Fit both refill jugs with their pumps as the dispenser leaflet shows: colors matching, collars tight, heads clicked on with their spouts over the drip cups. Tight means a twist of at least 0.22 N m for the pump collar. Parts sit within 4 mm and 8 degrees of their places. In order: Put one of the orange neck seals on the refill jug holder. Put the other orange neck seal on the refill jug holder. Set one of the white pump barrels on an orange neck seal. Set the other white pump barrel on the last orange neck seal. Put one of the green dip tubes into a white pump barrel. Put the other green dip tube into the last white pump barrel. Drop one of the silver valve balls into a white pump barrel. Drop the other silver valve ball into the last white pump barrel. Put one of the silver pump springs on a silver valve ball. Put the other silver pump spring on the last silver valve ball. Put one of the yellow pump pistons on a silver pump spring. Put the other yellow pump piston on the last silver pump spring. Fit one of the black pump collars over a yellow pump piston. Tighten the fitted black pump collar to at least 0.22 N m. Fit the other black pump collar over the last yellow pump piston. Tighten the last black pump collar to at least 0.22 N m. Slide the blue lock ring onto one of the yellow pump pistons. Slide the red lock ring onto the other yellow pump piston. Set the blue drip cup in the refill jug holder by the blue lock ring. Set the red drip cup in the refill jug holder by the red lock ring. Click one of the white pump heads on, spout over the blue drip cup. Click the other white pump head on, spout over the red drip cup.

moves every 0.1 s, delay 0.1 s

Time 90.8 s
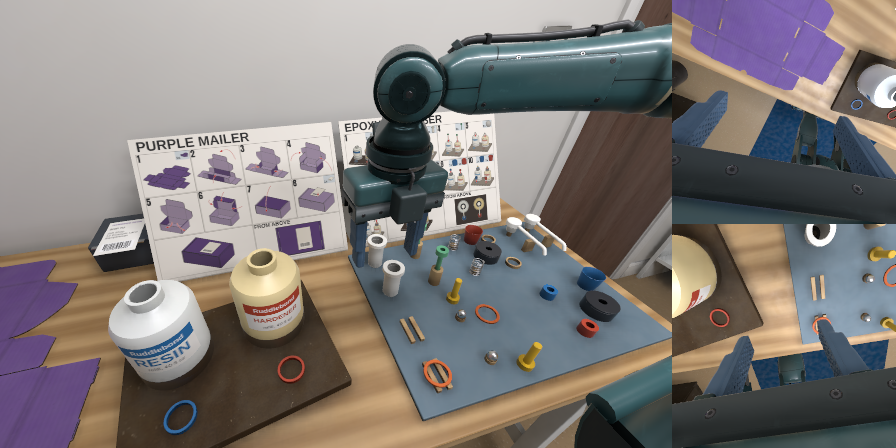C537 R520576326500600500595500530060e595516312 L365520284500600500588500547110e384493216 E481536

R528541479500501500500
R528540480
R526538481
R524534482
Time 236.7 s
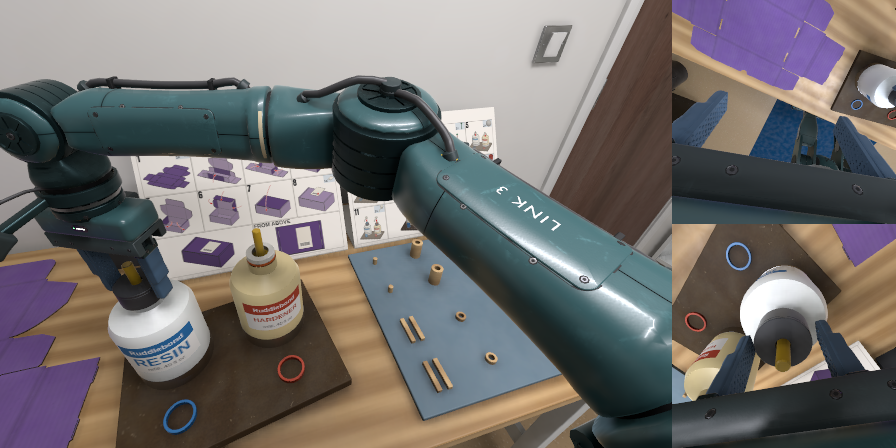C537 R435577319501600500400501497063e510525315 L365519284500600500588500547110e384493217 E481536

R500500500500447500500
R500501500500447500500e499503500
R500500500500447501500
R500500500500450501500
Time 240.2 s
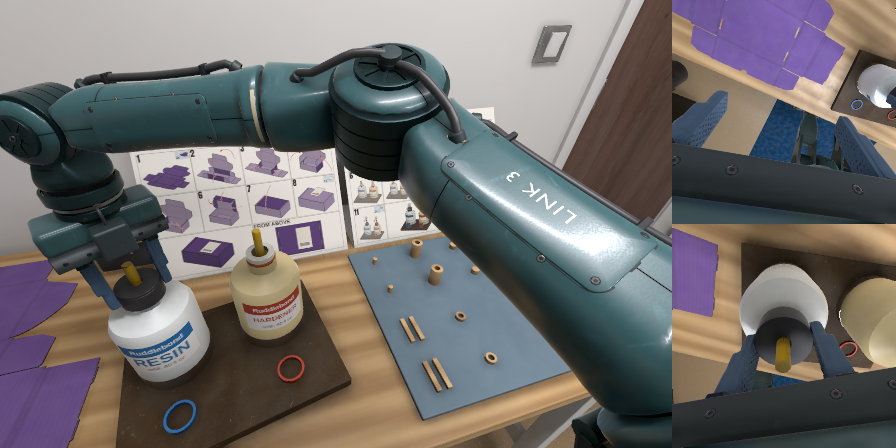C537 R436578319501600499583500556052e509518312 L365519284500600500588500547110e384493217 E481536

R498501502501553500500
R499501502501553499500e498492495
R499501502501554499500
R499501502501554499500
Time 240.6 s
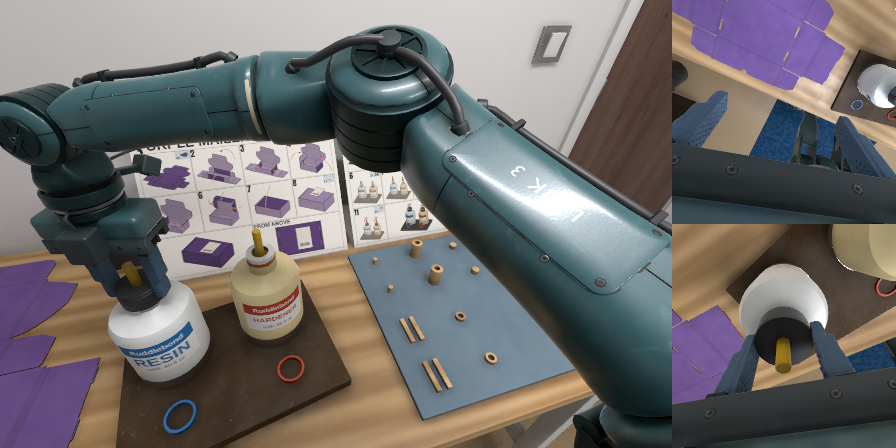C537 R435578319500600499599500490052e509516312 L365520284500600500588500547110e384493217 E481536

R499501502501553499500e497493494
R500501502500553499500
R500501502500554499500e496491493
R500501501500550498510
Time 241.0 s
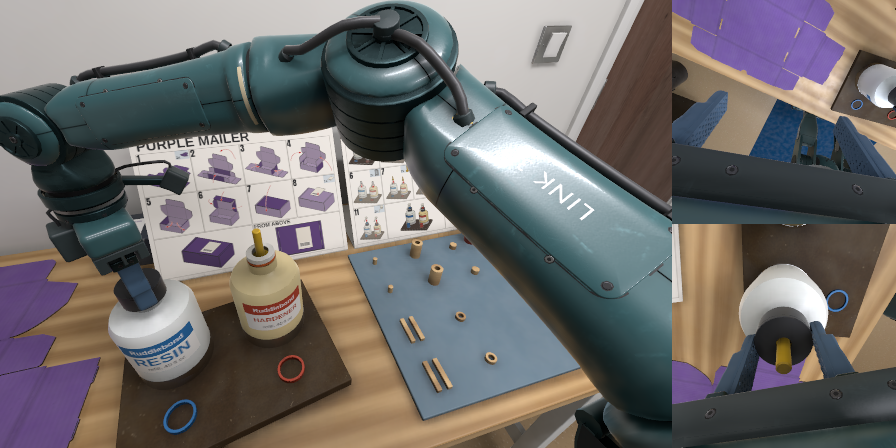C537 R435578319499600500553500415052e509512309 L365519284500600500588500547110e384493217 E481536

R500501501500531499500
R500500501500511499500
hold
hold
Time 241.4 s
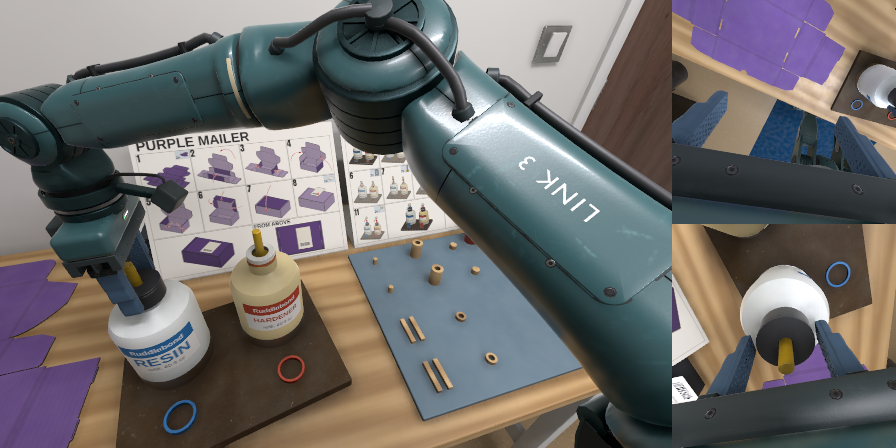C537 R435578319500600500528499404062e508511308 L365520284500600500588500547110e384493217 E481536

hold
R500500500500478500500
R500500500500455501500e502506505
R500500500499447501500
R500500499499447500500
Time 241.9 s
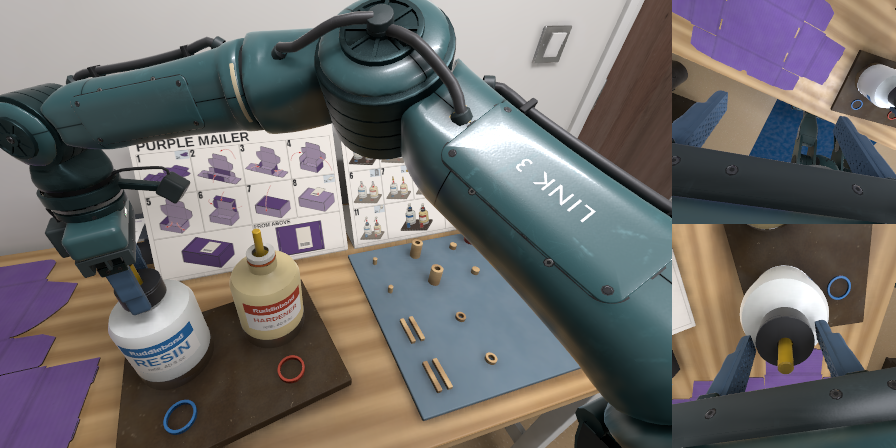C537 R435578319500600500565500424062e509513309 L365519284500600500588500547110e384493217 E481536

R500500500500447500500e501507504
R500500500500447501500
R500500500500446501500e501506504
R500501500500446500500
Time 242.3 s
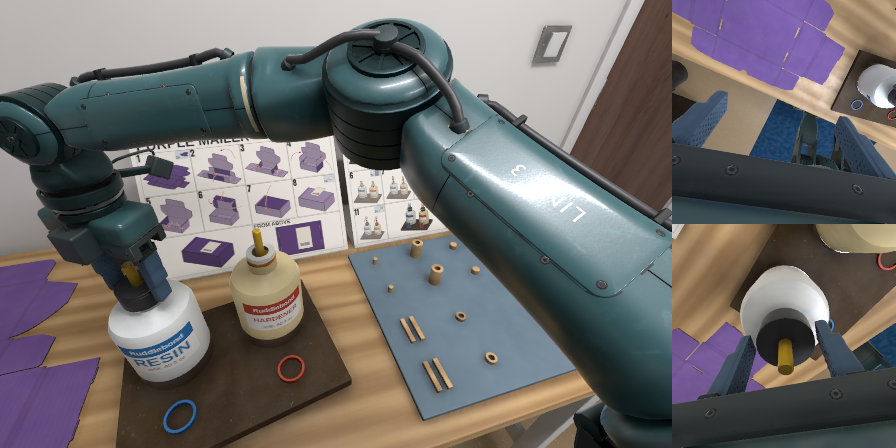C537 R435578319500600499600500494062e509516312 L365519284500600500588500547110e384493217 E481536

R500500500500447500500
R500500500500447500500e500507503
R500500500499446500500
R500500500499446500500e500504501
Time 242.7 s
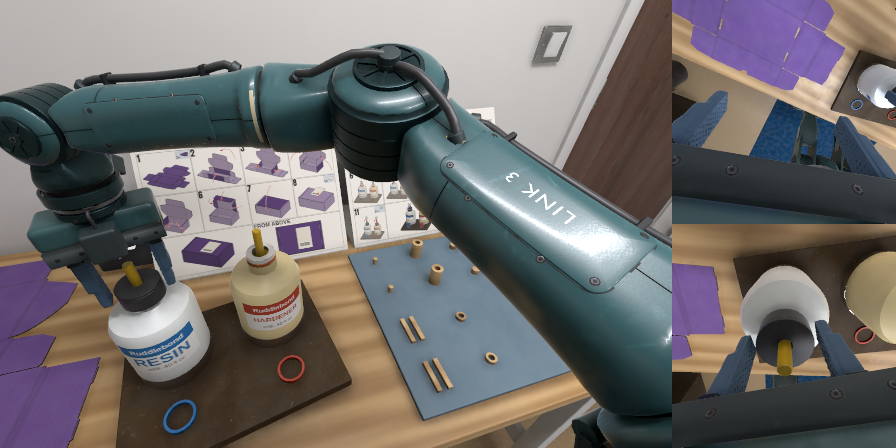C537 R435578319500600500580500560062e510519313 L365519284500600500588500547110e384493217 E481536

R500500500500447501500
R500500500500447501500
R501500500500447500500e500505502
R500500500500447500500
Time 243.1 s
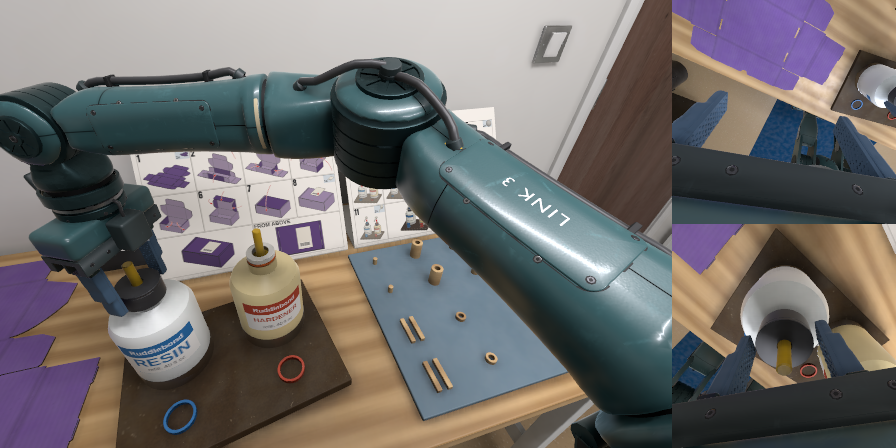C537 R435578319500600499501501600062e510522314 L365519284500600500588500547110e384493217 E481536

R500500500500447500500
R500500500500447500500e500504501
R500500501500446501500
R500500500500446501500
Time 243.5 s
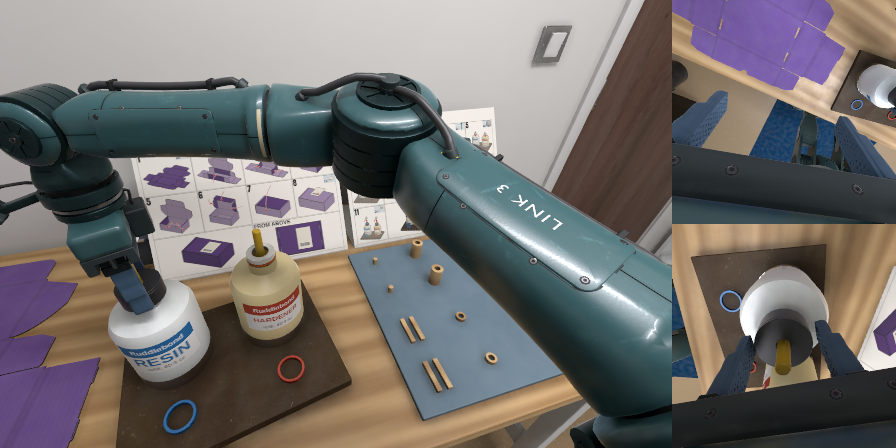C537 R435578319501600500437501577062e510524314 L365520284500600500588500547110e384493216 E481536

R500500500499447500500e500503500
R500500500500447500500
R500500499500447500500
R500500500500447500500e501504501
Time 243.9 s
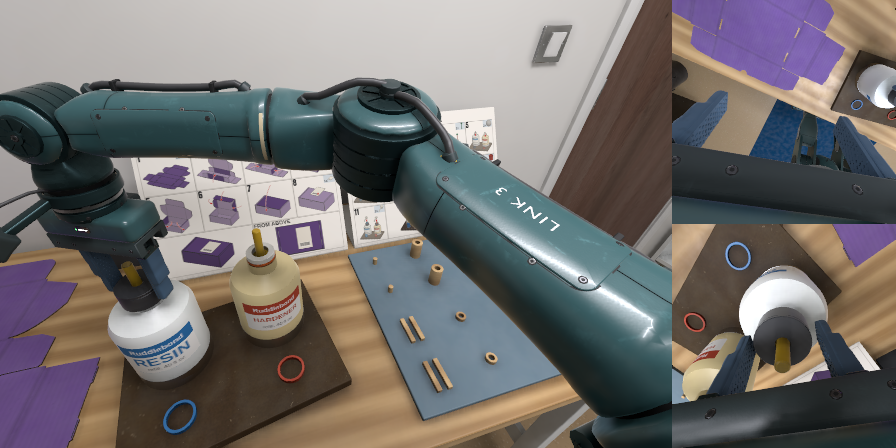C537 R435578319500600500400500507062e510525315 L365519284500600500588500547110e384493217 E481536

R499500500500446501500
R500500500499446501500e500502501
R500501500499447500500
R500500500500451500500
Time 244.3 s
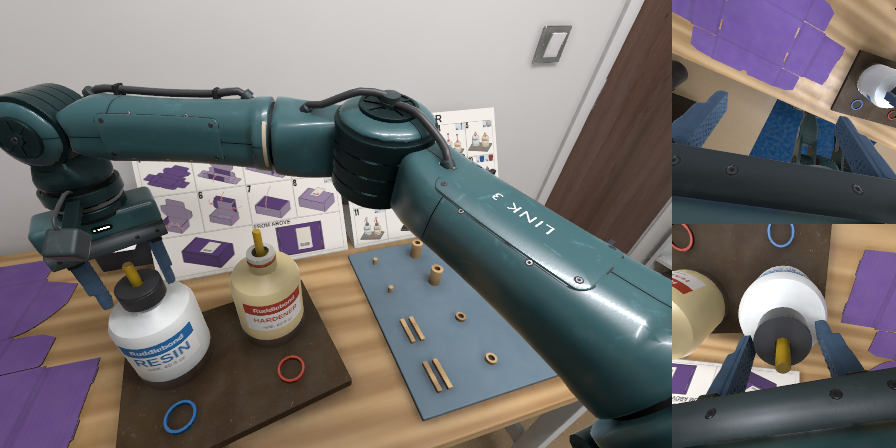C537 R435578319500600499426500433062e510527315 L365520284500600500588500547110e384493217 E481536

R500500500500469500500
R500500500500489501500
hold
R500500500500500500486
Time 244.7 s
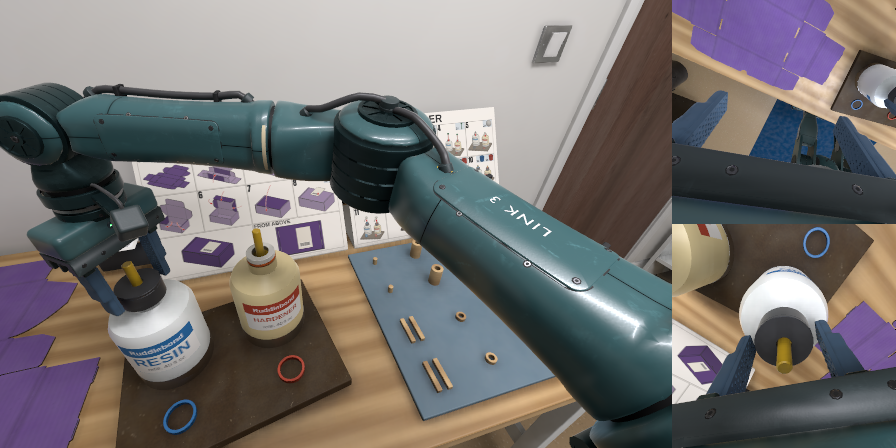C537 R435578319500600499465500406062e510529316 L365519284500600500588500547110e384493217 E481536

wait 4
R500500500500500500494
hold
hold
R500500500500523500500e499494499
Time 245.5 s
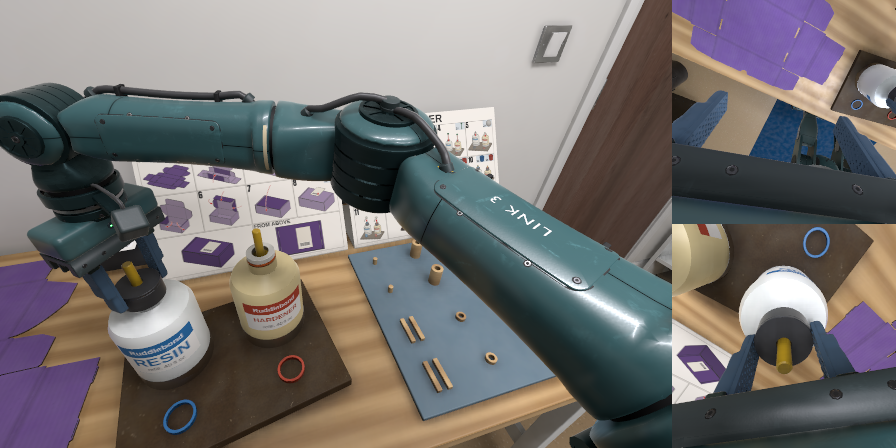C537 R435578319500600499465500406053e510529316 L365519284500600500588500547110e384493217 E481536

R500500500500545499500
R500500500500553499500
R500500500501554499500
R500500500501554499500e501496499
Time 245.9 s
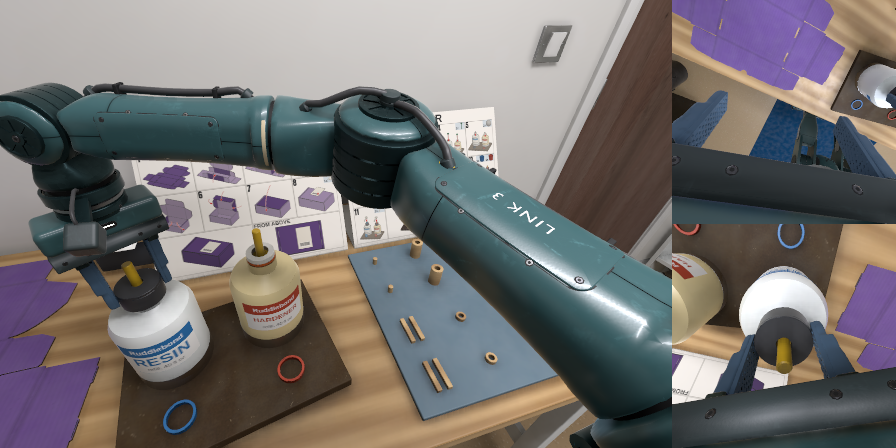C537 R435578319500600499416500445053e510527315 L365519284500600500588500547110e384493217 E481536

R500500500501553499500
R499500500501554499500e498493497
R499500500500554499500
R499500500500554499500
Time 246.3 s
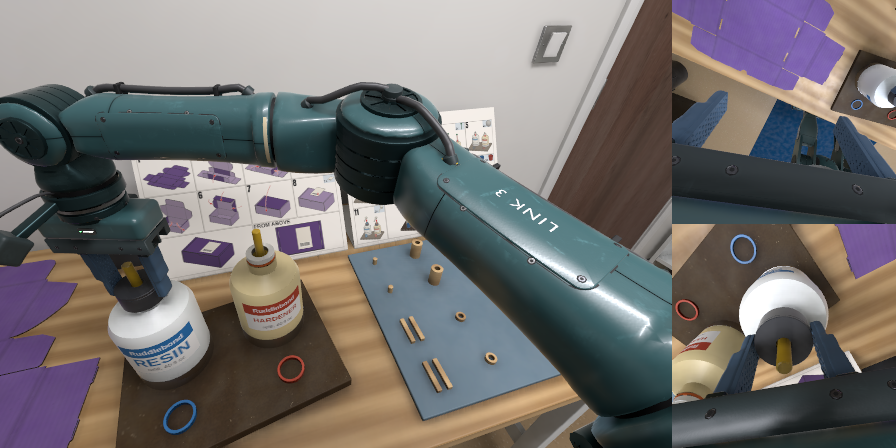C537 R435578319500600500403500523053e510525315 L365519284500600500588500547110e384493217 E481536

R499500500500554499500e498496498
R499500500500554499500
R499500500500554499500e498494497
R498500500499554499500
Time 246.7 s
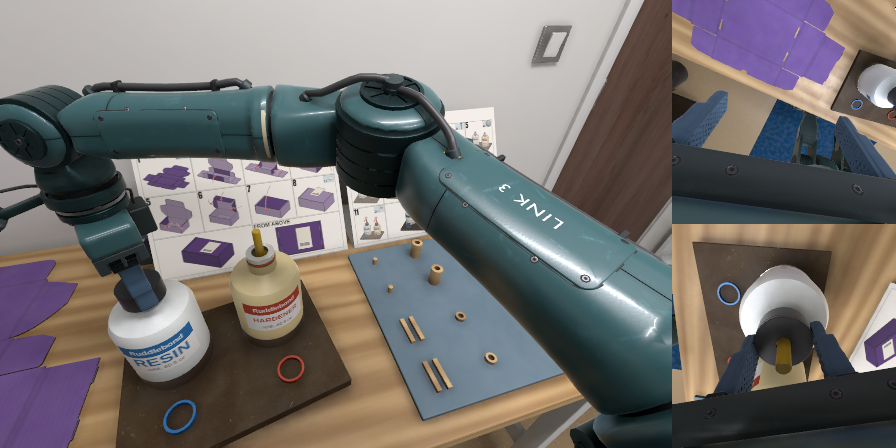C537 R436579319500600500441500581053e510524315 L365519284500600500588500547110e384493217 E481536

R498500500499554499500e497494496
R498500500500554500500
R498500500500554500500
R498500501500554500500e499494497
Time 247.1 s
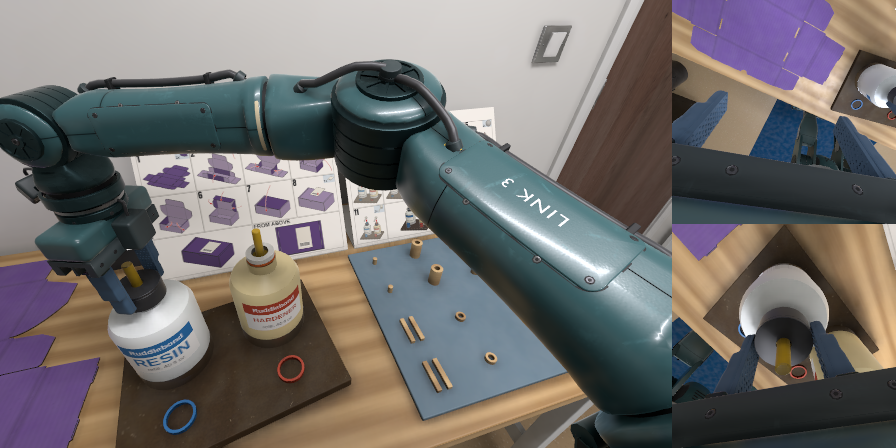C537 R436579319501600499528500596053e510521314 L365519284500600500588500547110e384493217 E481536

R498500501500554500500
R498500501501554500500
R498500501501551500500e499492496
R499500501501540500500
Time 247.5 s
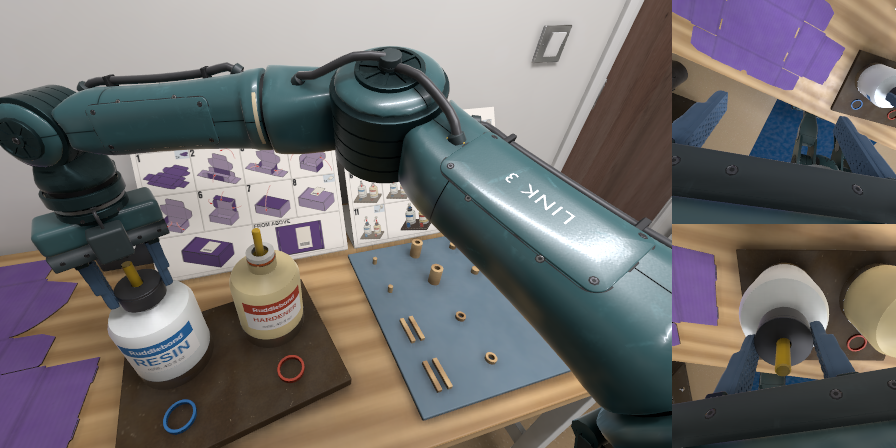C537 R435578319500600499584500554053e510519313 L365519284500600500588500547110e384493217 E481536

R499500501500528499500
R499500501500522499500
R499500501501521500500
R499500501501521500500
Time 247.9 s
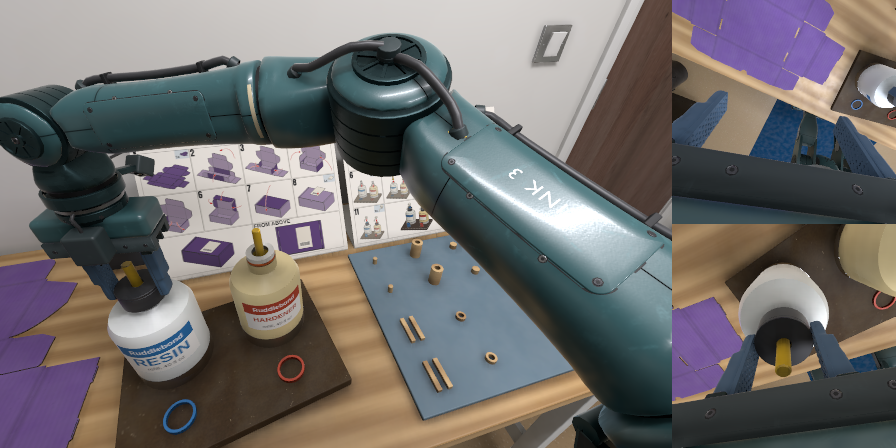C537 R435578318500600499600500509053e510517312 L365519284500600500588500547110e384493217 E481536

R499500501500521499500e497495496
R499500501500521499500
R499500501501521499500
R499500501501521499500
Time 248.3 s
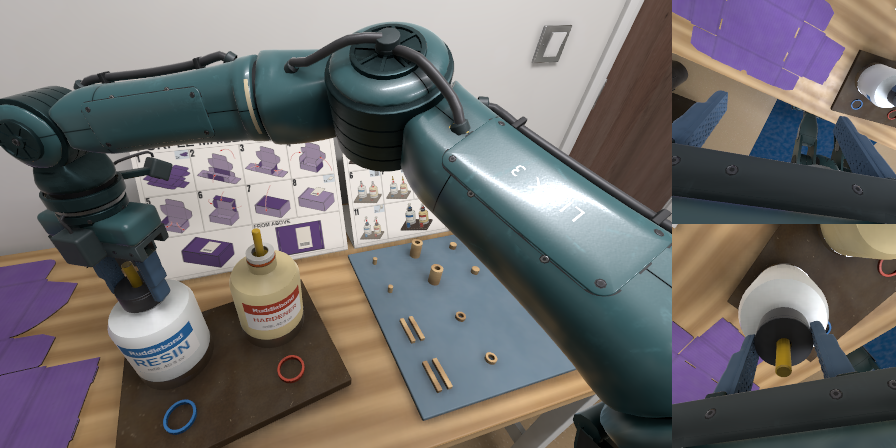C537 R435579319500600499597500477053e509516311 L365519284500600500588500547110e384493217 E481536

R499500501500521499500
R500500500500499500500
hold
hold
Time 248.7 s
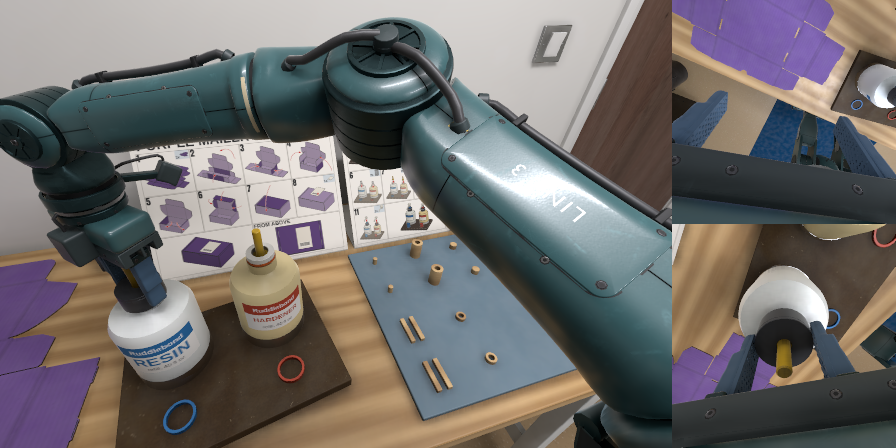C537 R436579319500600500592500462053e510515311 L365519284500600500588500547110e384493217 E481536

hold
hold
R499500500500504500500
R499500500500508500500
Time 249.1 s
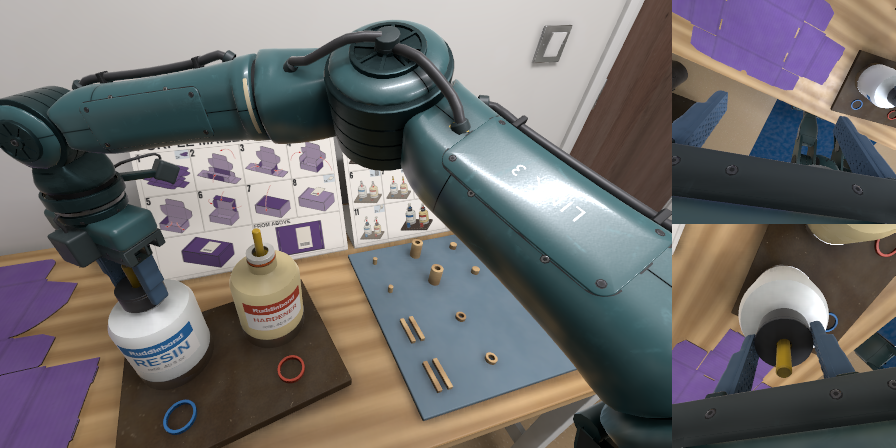C537 R436579319500600500593500462053e509515311 L365519284500600500588500547110e384493217 E481536

R499500500500507500500
R499500500500504500500
hold
hold
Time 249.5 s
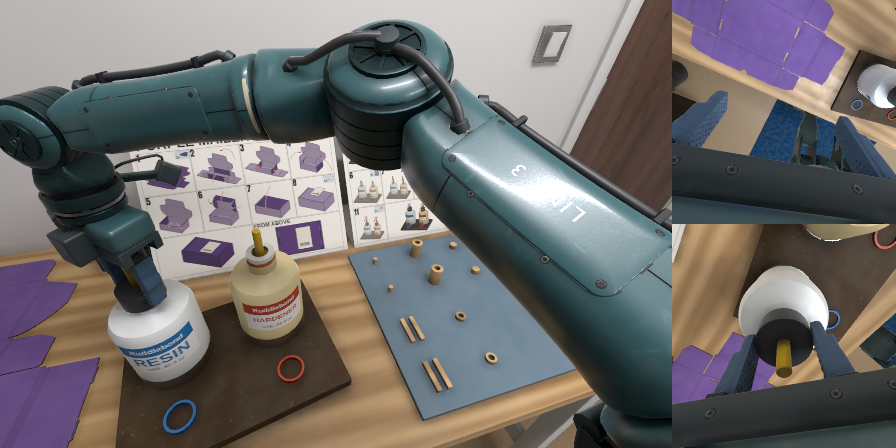C537 R435579319500600500590500456053e509515311 L365519284500600500588500547110e384493217 E481536

R499500499500502500511
hold
R500500500500501500500
hold
R501493501
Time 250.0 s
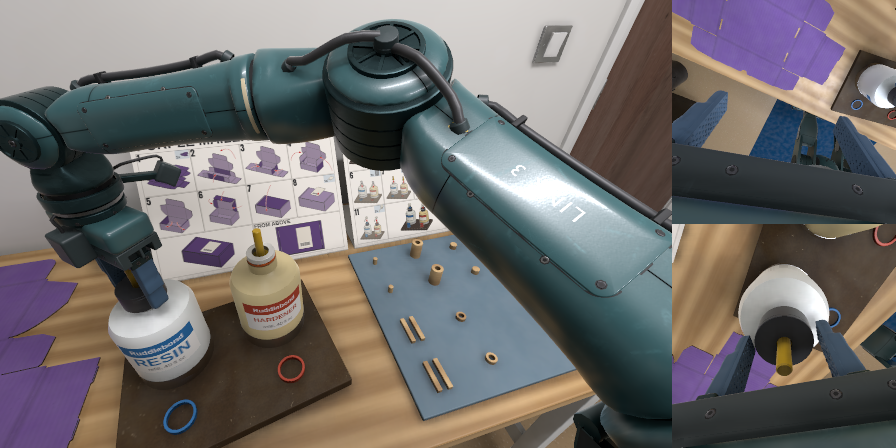C537 R435579318500600500590500455064e509515311 L365519284500600500588500547110e384493217 E481536

R500479500
R503466500500499500500e504483494
R509458501500498500500e509478495
R522464503500496500500e523478503
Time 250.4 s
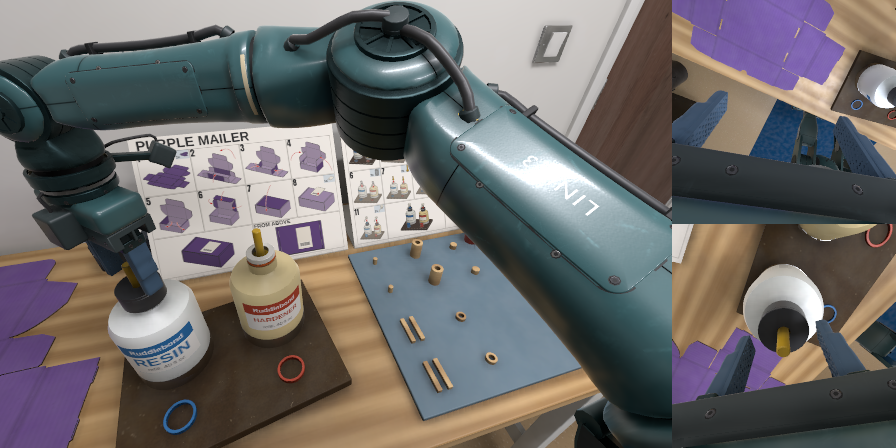C537 R436570319500600500590500456064e510511310 L365519284500600500588500547110e384493217 E481536

R540479506500493500500e540481513
R552492507500491500500e552486518
R555497507500490500500e555491517
R554499507500490499500e554496514
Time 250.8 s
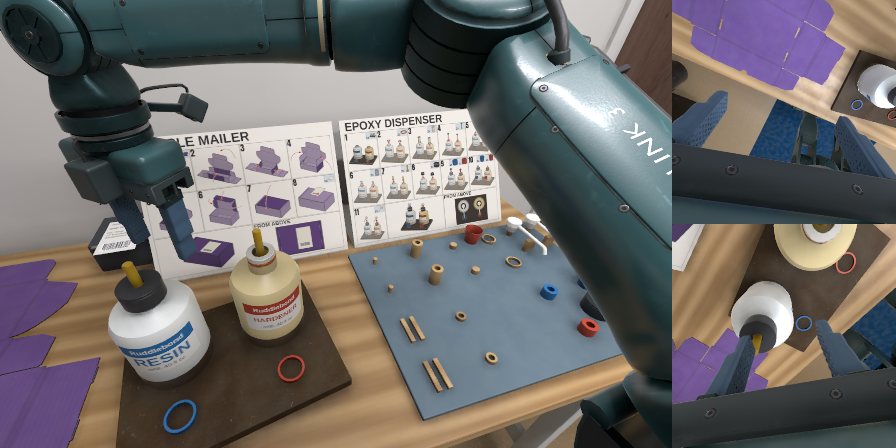C537 R454560321500600500594501466064e532502316 L365519284500600500588500547110e384493217 E481536

R555500508499491499500e553498510
R555502508499491499500e554501507
R555505508500490499500e553504504
R554507507500490499500e553508501
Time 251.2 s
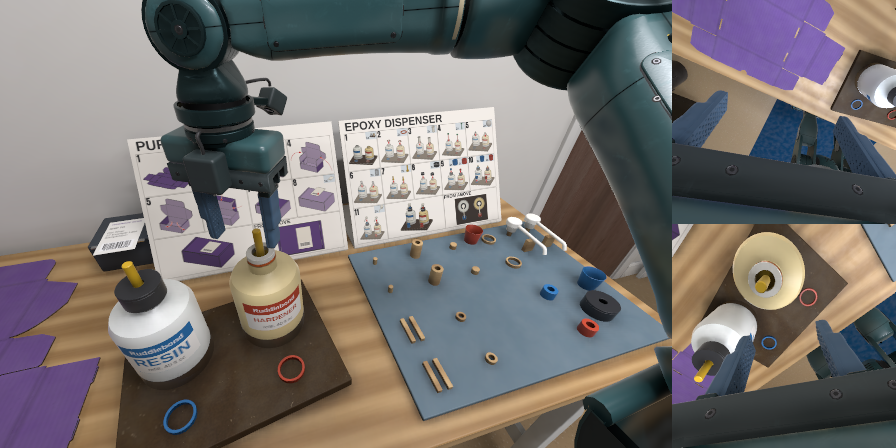C537 R475560324500600500598500478064e550502319 L365520284500600500588500547110e384493217 E481536

R554510507500491500500e551512499
R554513508500491500503e552514496
R553515507499490499500e550516493
R552516507499490499500e548518489
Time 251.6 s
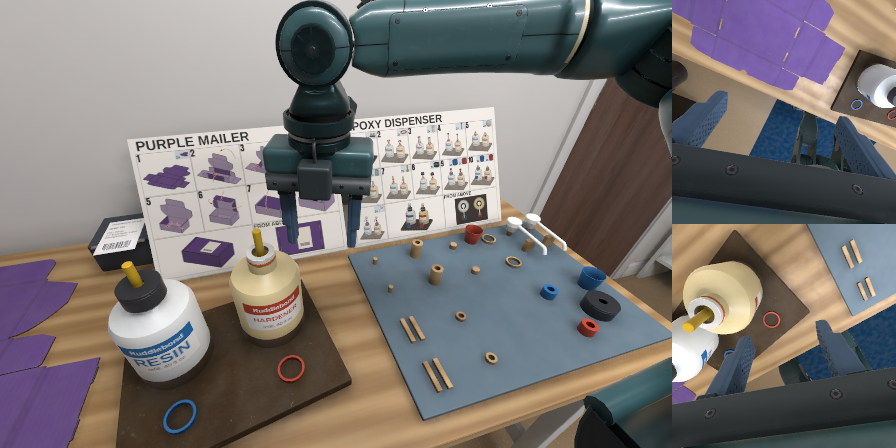C537 R499564327499600500600501492064e573507318 L365520284500600500588500547110e384493217 E481536

R552516507500491499500
R552516507500491499500
R551517507500491500500
R551518507500491500500
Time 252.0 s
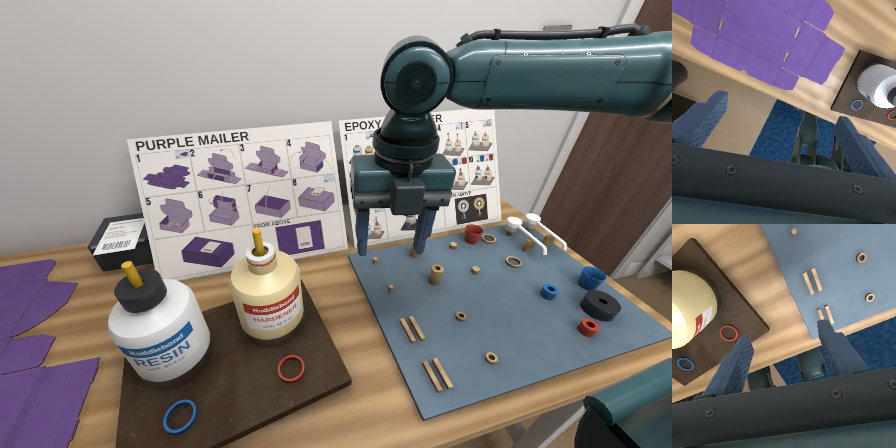C537 R521571330500600500600500507067e594516312 L365519284500600500588500547110e384493217 E481536

R552517507500491499500
R552516507500490499500
R551517507500490499500
R551517507500491499500
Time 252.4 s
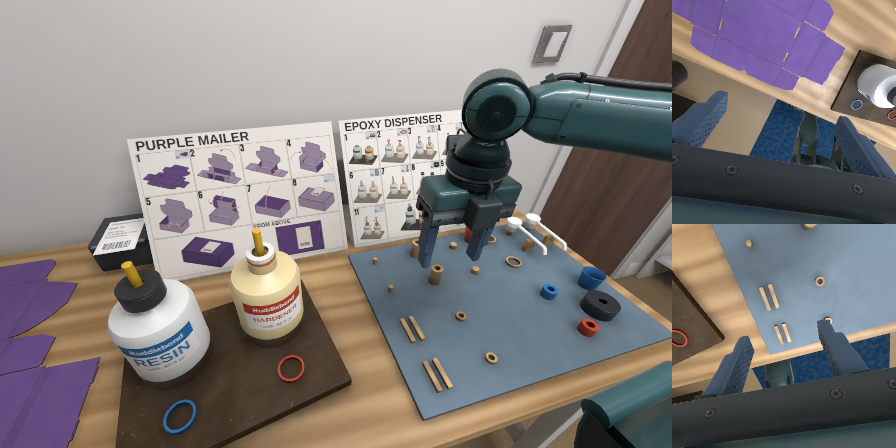C537 R544578333500600500598500521067e612528301 L365519284500600500588500547110e384493217 E481536

R551517508500491500500
R552517508500491500500
R552517507500491499500
R551516507501490499500
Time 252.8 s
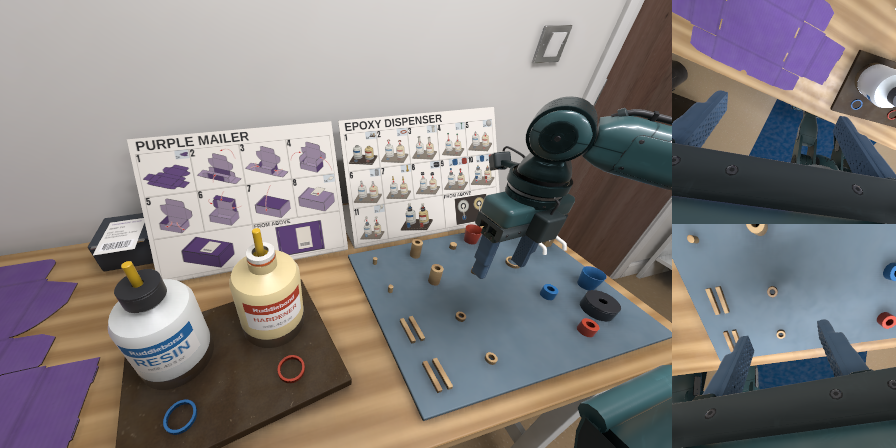C537 R567586336500600500594500535067e622539286 L365519284500600500588500547110e384493217 E481536

R551516508501490500500
R551517508500491500500e507516477
R551517508500491499500e504516481
R551517507501491499500e503512485
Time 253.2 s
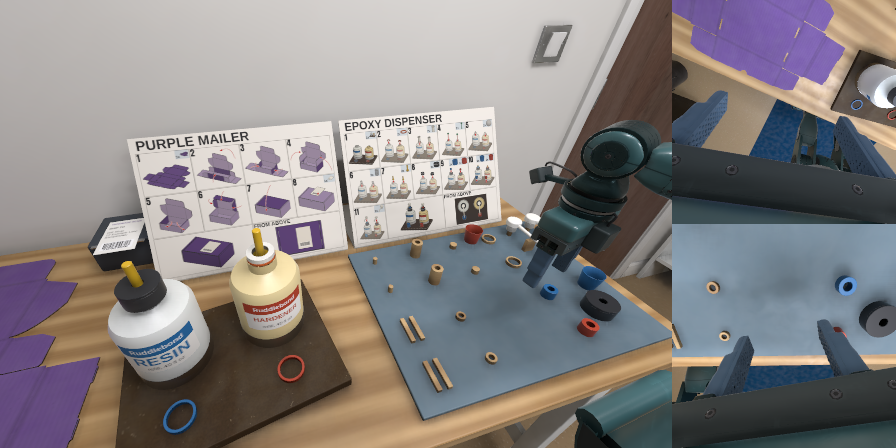C537 R592594339500600499587500549067e627547273 L365519284500600500588500547110e384492217 E481536

R551517507501491500500
R549518507500493500500
R544516508
R537514506
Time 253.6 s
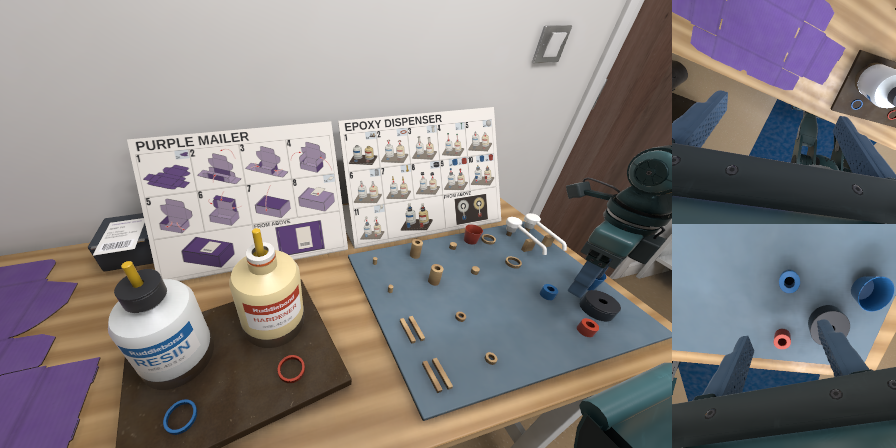C537 R612601342500600500581501558067e628549269 L365519284500600500588500547110e384493217 E481536

R529512504
R518509503
R507504502
hold
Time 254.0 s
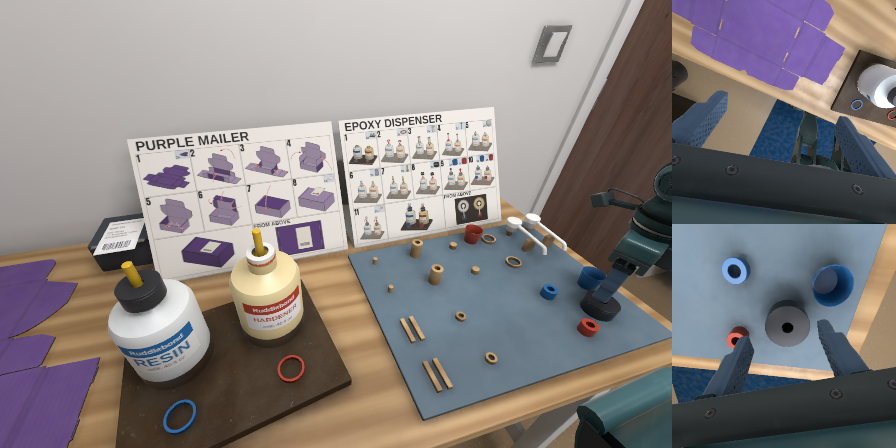C537 R625607344500600500581500559067e628549269 L365519284500600500588500547110e384493217 E481536

hold
hold
hold
R501512498
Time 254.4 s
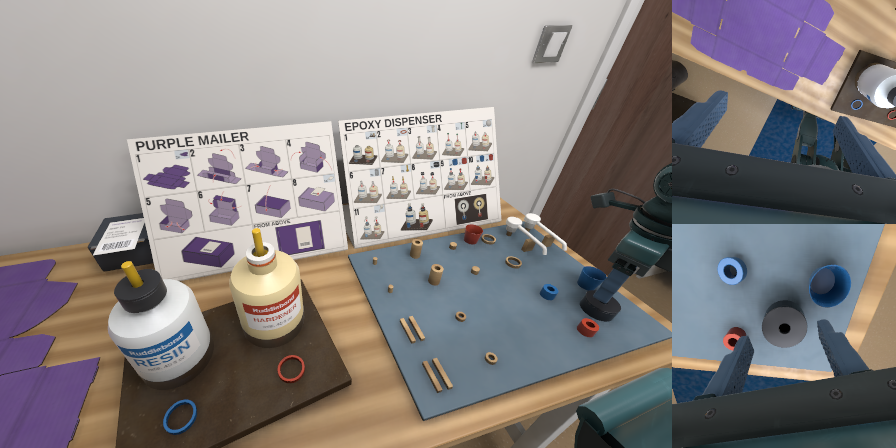C537 R625607344500600500581500559067e628549269 L365519284500600500588500547110e384493217 E481536

R502523497501499499500
R502525497
R501520499e499504501
R500512500e499504503
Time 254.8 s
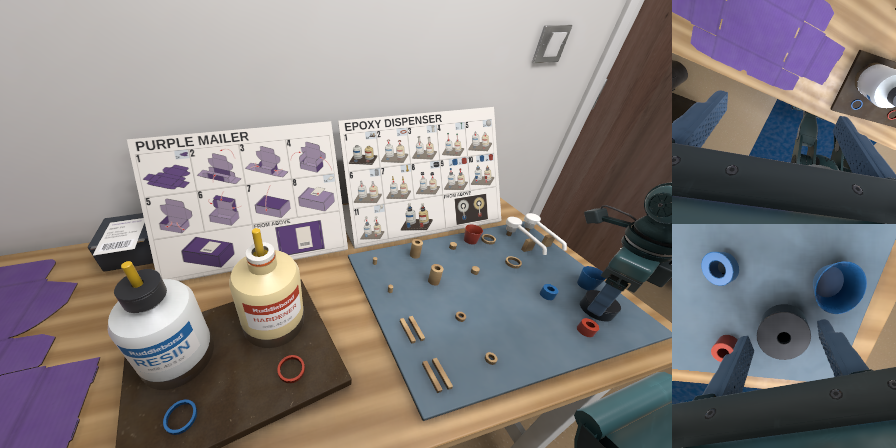C537 R626616343501600500580499560067e628549269 L365519284500600500588500547110e384493217 E481536

R499505501e500500501
hold
R500500500
hold
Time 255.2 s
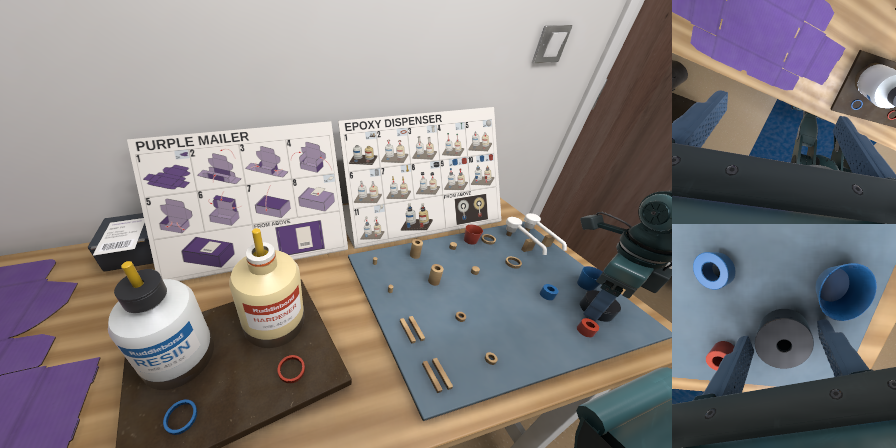C537 R625618343501600501580499560067e628550269 L365519284500600500588500547110e384493217 E481536

R500500500500500500482
hold
hold
hold
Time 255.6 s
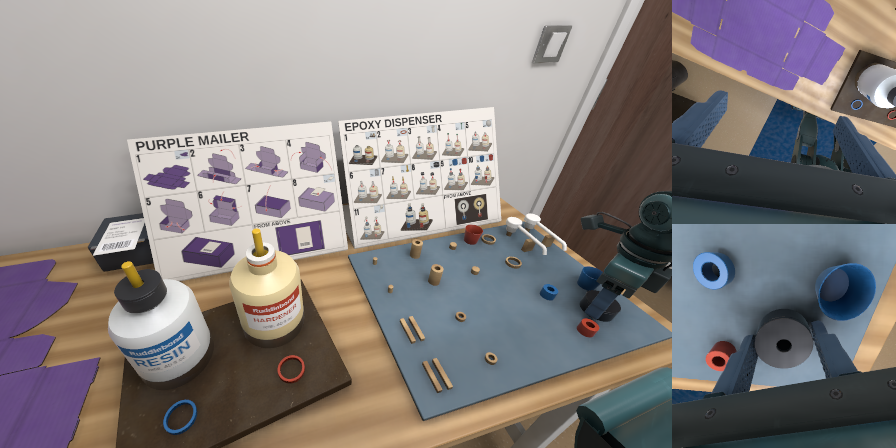C537 R626618343501600501580499560054e628550269 L365520284500600500588500547110e384493217 E481536

hold
hold
R500487500500500500494
R498472500500499500500
R488464499500496500500
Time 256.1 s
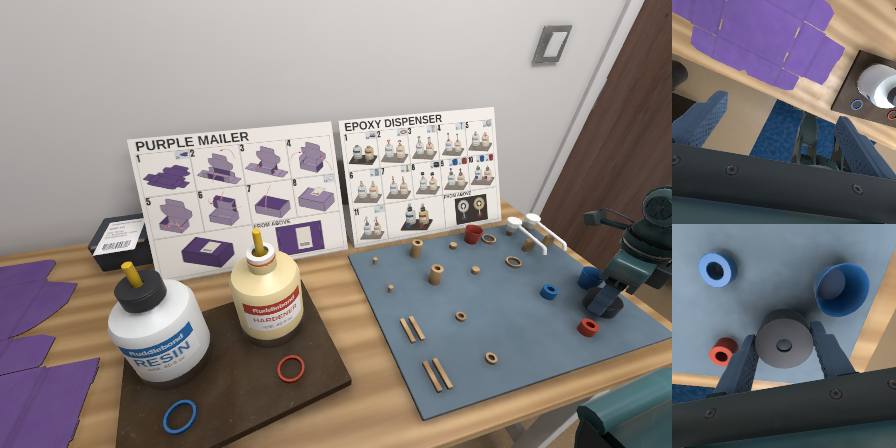C537 R625614343501600501580499560053e628550269 L365520284500600500588500547110e384493216 E481536

R476463498499493500500
R464469498499489500500
R454477498499487500500
R449482497499486500500
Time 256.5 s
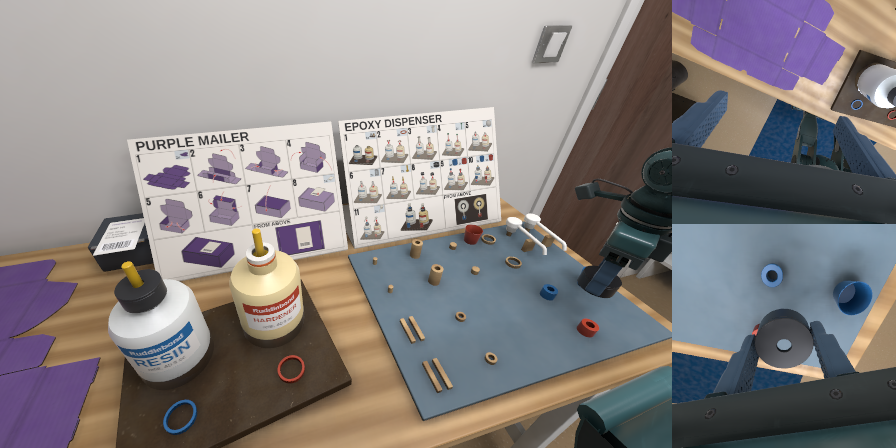C537 R613600342501600501572499570053e628549269 L365520284500600500588500547110e384493217 E481536

R448483497499486501500
R449483497499486501500
R449483497500486501500
R448483497500487501500
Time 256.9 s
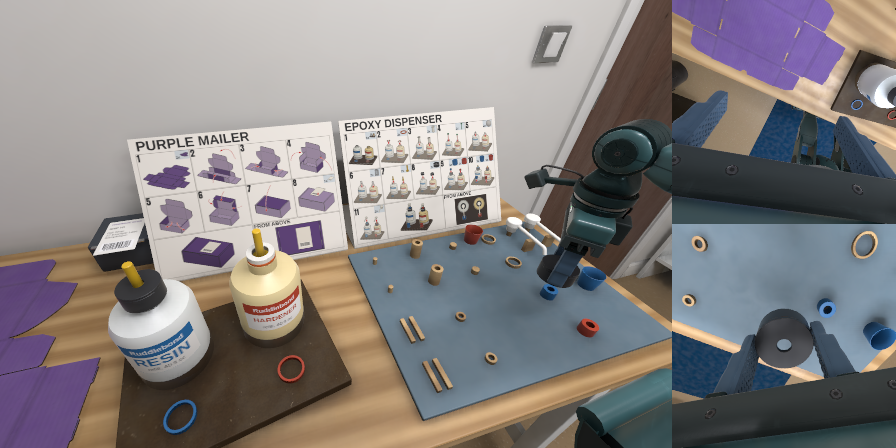C537 R591592341501600500555499583053e627545275 L365520284500600500588500547110e384493217 E481536

R448483497499487500500
R448483498499486500500
R449484498500486501500e483478529
R449483498500486501500
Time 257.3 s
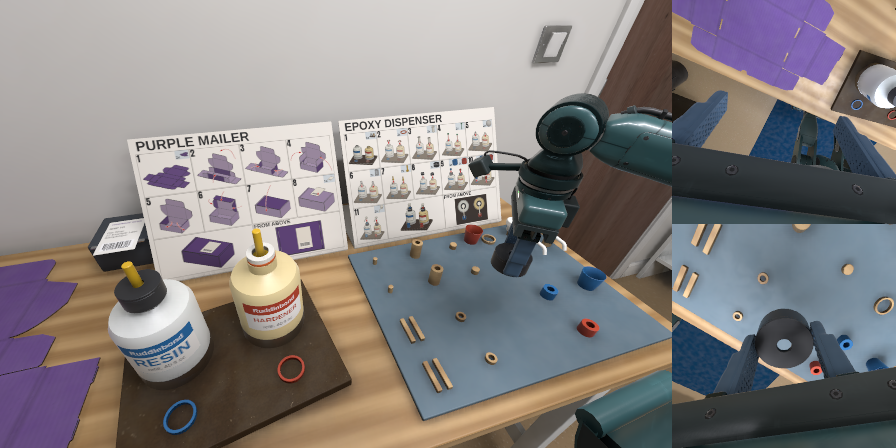C537 R568585340501600500537500593053e622539287 L365520284500600500588500547110e384493217 E481536

R449482497500486500500
R448484497499486500500
R448483498500487501500
R449483498500487501500e467476527
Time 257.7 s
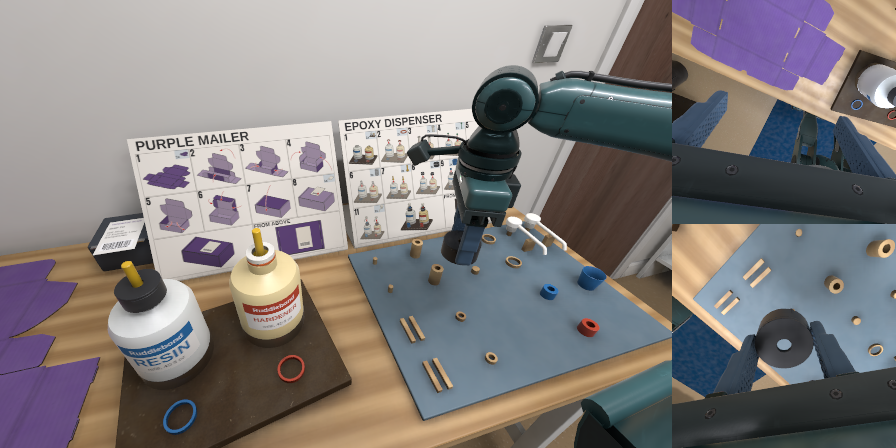C537 R542576339501600500515500599053e608525304 L365519284500600500588500547110e384493217 E481536

R449483497500486501500e464476525
R449483498500486501500e460479524
R448483498500486501500e458482522
R449484497499486500500e456483519
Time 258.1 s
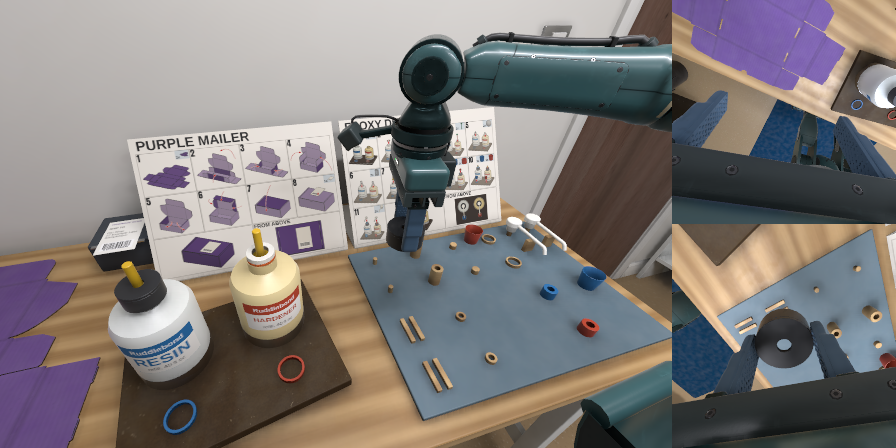C537 R523570338500600499496501600053e595518312 L365519284500600500588500547110e384493217 E481536

R449484497500486500500e454484516
R448484498500487501500e454487513
R448485497500487501500e452490511
R448488497500486501500e451492508
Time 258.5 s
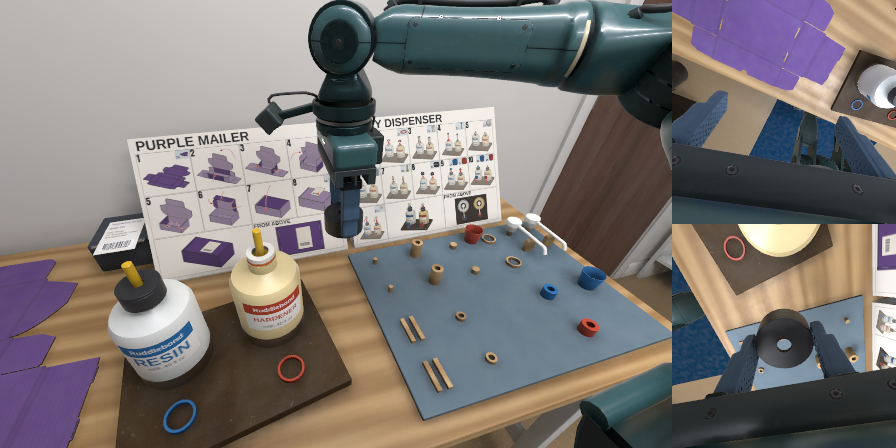C537 R497562337501600499473501596053e569510321 L365519284500600500588500547110e384493217 E481536

R447492498500487501500
R451498498500492500500
R458504498500497500500
R472512499501499501500
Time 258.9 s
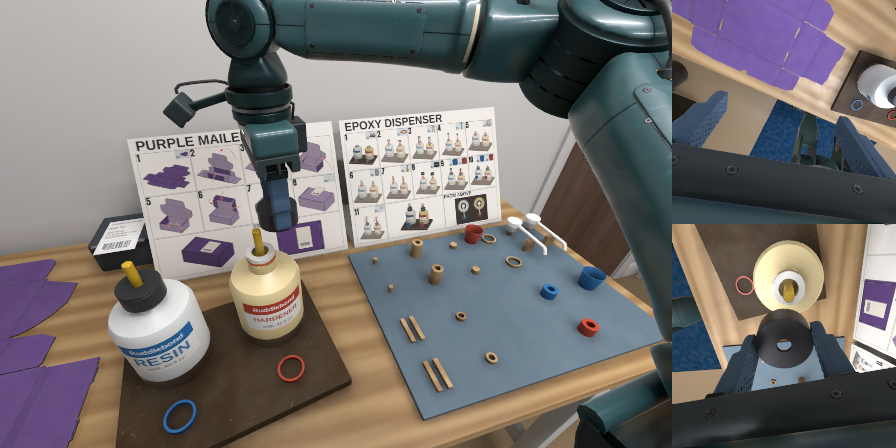C537 R476560336501600498461502592053e549509323 L365519284500600500588500547110e384493217 E481536

R486518500e488505502
R495513501
hold
hold
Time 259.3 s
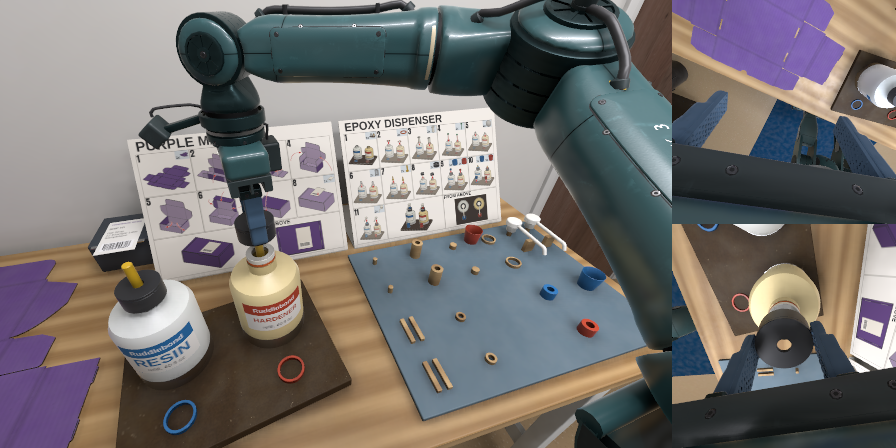C537 R472566336500600499460501592053e545511323 L365520284500600500588500547110e384493217 E481536

R501500500
hold
R500502500
R500505499501500500500
R500506499
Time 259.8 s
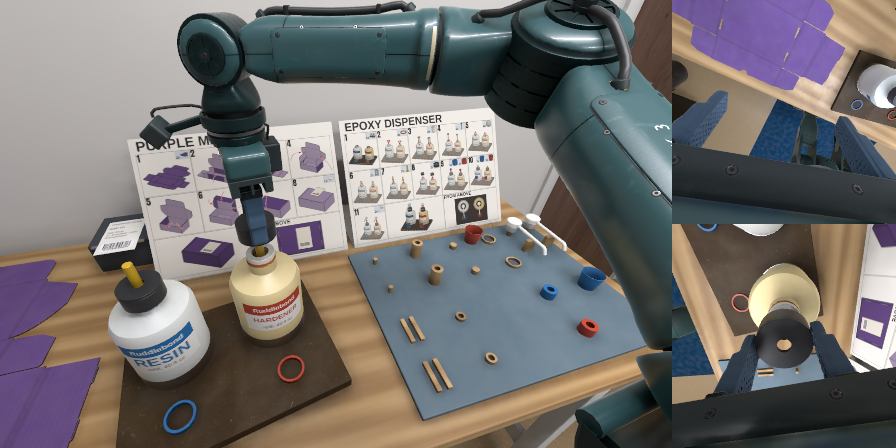C537 R472566336500600499460501592053e545511323 L365520284500600500588500547110e384493217 E481536

R500505500
R500504500
R500504500
R500504500
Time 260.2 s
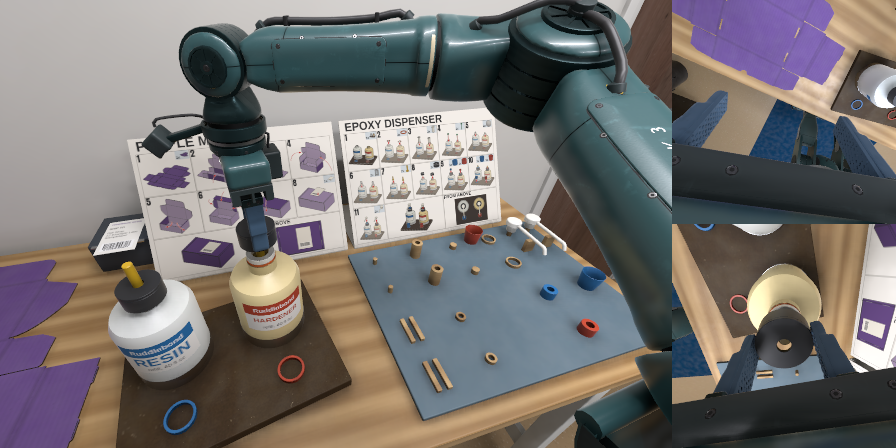C537 R472568336500600500460500592053e546512324 L365520284500600500588500547110e384493217 E481536

R500503500
R500503500
R500503500
R500504500
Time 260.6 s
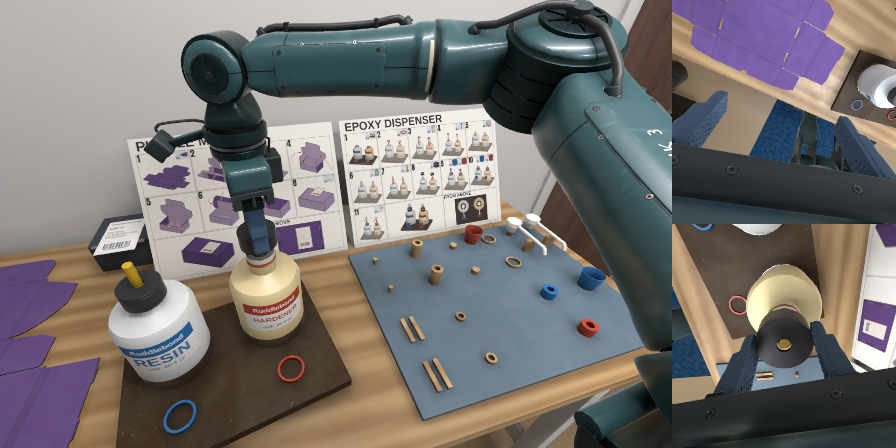C537 R472570336500600500460500592053e546513324 L365520284500600500588500547110e384493217 E481536

R500505500
R500506500
R500505500
R500505500
